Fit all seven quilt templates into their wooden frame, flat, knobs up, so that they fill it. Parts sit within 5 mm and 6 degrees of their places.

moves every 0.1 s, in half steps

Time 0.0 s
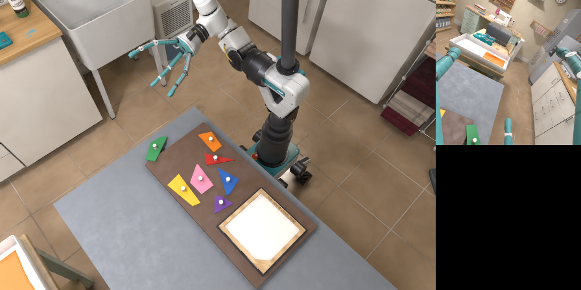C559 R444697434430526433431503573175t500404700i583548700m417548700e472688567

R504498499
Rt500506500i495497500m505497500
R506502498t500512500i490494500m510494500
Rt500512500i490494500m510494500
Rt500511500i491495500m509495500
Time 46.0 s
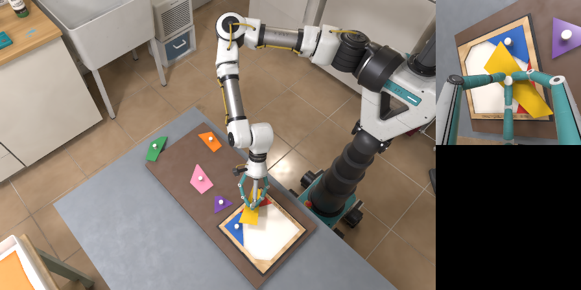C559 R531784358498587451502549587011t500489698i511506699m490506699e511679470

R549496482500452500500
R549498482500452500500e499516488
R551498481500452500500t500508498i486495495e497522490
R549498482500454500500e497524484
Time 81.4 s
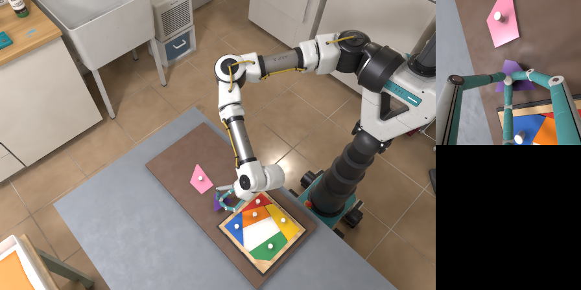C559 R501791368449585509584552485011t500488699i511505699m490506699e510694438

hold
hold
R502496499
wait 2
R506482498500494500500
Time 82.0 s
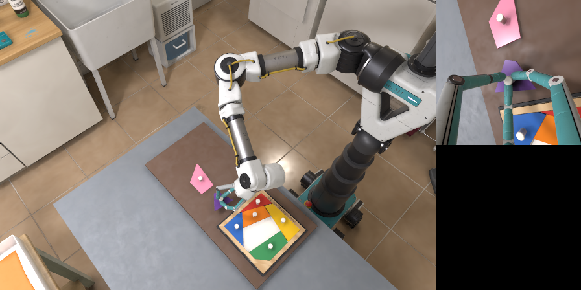C559 R501790368449585509584552485011t500488699i511505699m490506699e510694438

R509470495500488500500e496478514
R515462487500474500500e495472518
R520466482500464500500i485494494e495472520
R523476479499456498500
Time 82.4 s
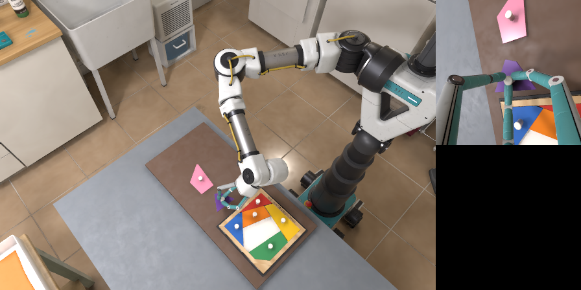C559 R503785365448585502585552496011t500488699i511506699m490506699e509689440

R525486478499454498500
R525492478501452498500
R524494476501452498500
R522496477499452498500
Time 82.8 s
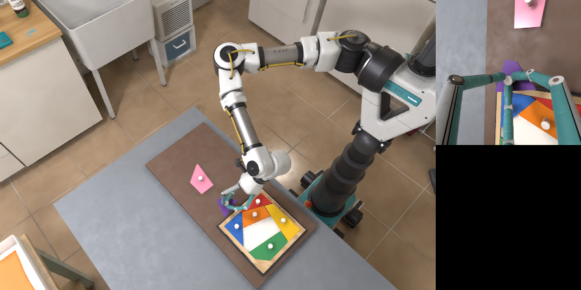C559 R507783360451586488584551521011t500489699i510506699m490506699e509687444

R522498477499452498500
R522498477500452500500e497488532
R522498475500452500500e498486528
R522496475500452500500
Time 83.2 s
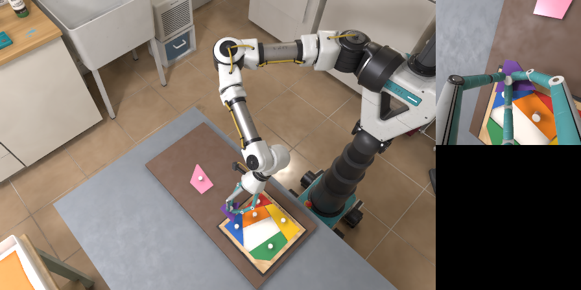C559 R511783355457586474574550544011t500489699i510506699m490506699e508686448

R522496475499452498500
R522498477501450498500
R522498475501450498500m515493494
R520496475499452498500
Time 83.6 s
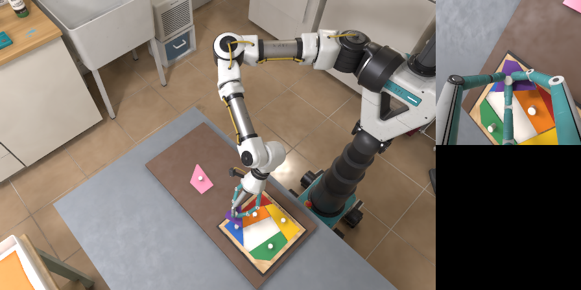C559 R515783350467587464559549565011t500489699i510506699m490506699e508684452

R519496473500452500500e501492516
R519496473500452500500e501490510
R521498473500452500500e500488506
R521498473499452498500
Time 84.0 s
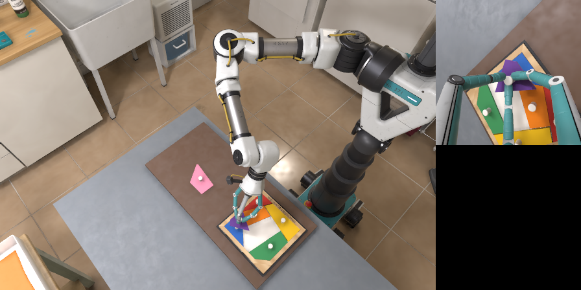C559 R518783345479587456538548579011t500489699i511506699m490506699e508683453

R519496473501452498500
R519496472502452499500
R521498471500452500500
R521498471500452500500
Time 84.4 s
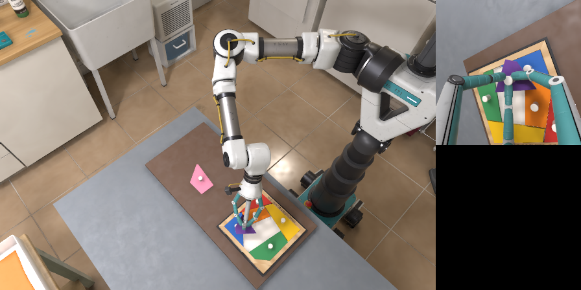C559 R522783340493588453514547587011t500489699i511506699m490506699e508682452

R519498472500452500500t500508497i484495494m515493494
R519502472500450500500
R520512469500452500500
R521530471500454500500
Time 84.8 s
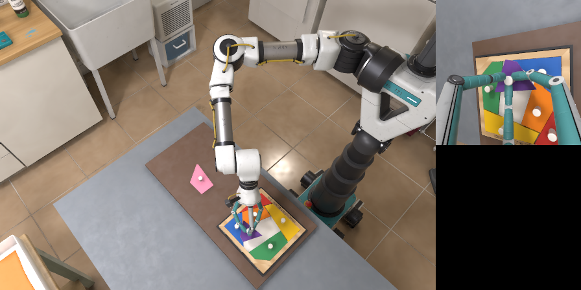C559 R526784335507588454488547588011t500489698i510506699m490506699e508686449

R519542473500458500500
R514544483500470500500
R510536491
R505520496
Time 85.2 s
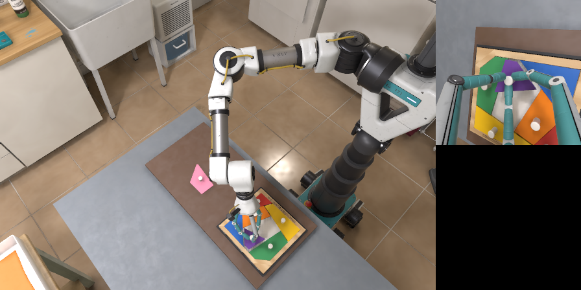C559 R529792331516589457471546584011t500489698i510506699m490506699e509693444

hold
hold
hold
R504504501503498503500e500494494
